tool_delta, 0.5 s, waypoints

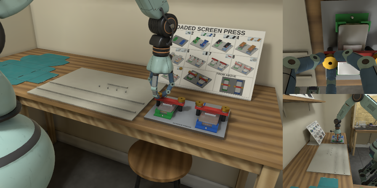R 73 360 775, 0 100 0, 56 0 -83, 19, tips 0 -17 145, 17 7 146, -13 11 145. Base. Camera 424, 1 42 91, 100 -3 0

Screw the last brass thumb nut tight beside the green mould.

R501501499500501530503t501528482i459486469m530474472 B500500500
